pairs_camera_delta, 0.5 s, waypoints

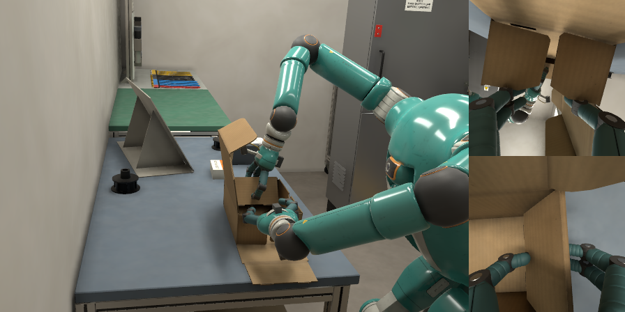R 48 109 1360, -37 90 23, -15 -30 94, 45, tips 0 -32 131, 12 30 132, -12 30 132. L 79 129 1154, -15 -16 97, -98 13 -13, 59, tips 0 36 144, 12 -40 146, -12 -40 146. Base. Camera 566, 5 -95 -31

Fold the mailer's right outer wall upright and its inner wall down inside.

R: position x=-1 y=+1 z=+0 grip=-10 thumb thumb_x=+0 thumb_y=+6 thumb_z=-3 index index_x=+0 index_y=-5 index_z=-2 middle middle_x=+0 middle_y=-5 middle_z=-2 | L: position x=+0 y=-2 z=+6 rotation rx=-0.2 ry=-0.9 rz=+0.0 grip=+29 thumb thumb_x=+0 thumb_y=+18 thumb_z=+1 index index_x=+0 index_y=-11 index_z=+0 middle middle_x=+0 middle_y=-10 middle_z=+1 | base forward=+0 left=+0 turn_left=+0.0
